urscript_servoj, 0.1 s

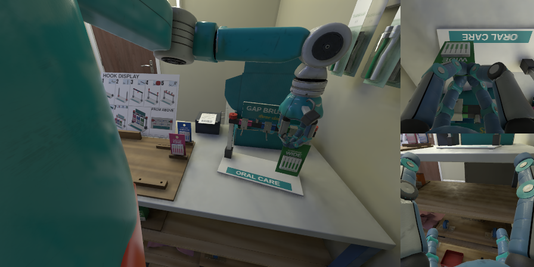R joints -9 -10 9 58 97 -75 2, 301 -62 815, 48 88 5, 62 -30 -73, 126, tips 0 -73 123, 72 0 123, 0 72 123, -72 0 123. L joints 59 45 -60 91 72 -87 43, 490 220 1015, 3 -1 -100, -98 18 -3, 0, tips 0 6 122, 7 0 122, 0 -6 123, -6 0 122. Torso joints 608. Base. Head 57 30. Camera 125 76 1227, 47 73 -50, 84 -54 0
servoj([-0.1522, -0.1717, 0.1602, 1.0069, 1.6944, -1.3145, 0.0366]) # right
rq_move(0) # right
set_thumb([0.000, -0.073, 0.123]) # right
set_index([0.072, 0.000, 0.123]) # right
set_middle([0.000, 0.072, 0.123]) # right
set_ring([-0.072, 0.000, 0.123]) # right
servoj([1.0299, 0.7878, -1.0523, 1.5875, 1.2546, -1.5271, 0.7566]) # left
rq_move(255) # left
set_thumb([0.000, 0.006, 0.122]) # left
set_index([0.007, 0.000, 0.122]) # left
set_middle([0.000, -0.006, 0.123]) # left
set_ring([-0.006, 0.000, 0.122]) # left
set_torso([0.608])
set_base([0.000, 0.000, 0.0000])
set_head([0.9982, 0.5272])

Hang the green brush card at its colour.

servoj([1.0339, 0.7908, -1.0562, 1.5718, 1.2421, -1.5224, 0.7418]) # left
set_thumb([0.000, -0.018, 0.103]) # left
set_index([-0.026, 0.000, 0.091]) # left
set_middle([0.000, 0.029, 0.089]) # left
set_ring([0.028, 0.000, 0.089]) # left
set_base([0.000, 0.000, 0.0002])
set_head([0.9956, 0.5272])
